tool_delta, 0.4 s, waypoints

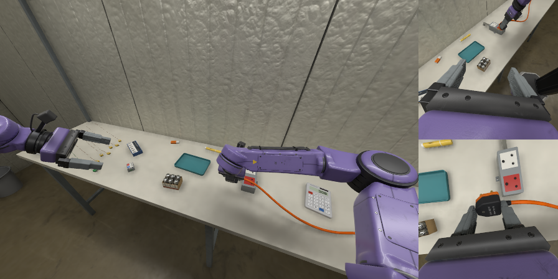R 99 474 399, 15 88 45, 95 0 -31, 54. L -353 302 349, 78 54 31, 23 20 -95, 94. Base. Camera 611, 0 58 81, 100 0 0

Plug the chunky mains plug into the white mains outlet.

R587552538500443501490 L500500500 B500500500
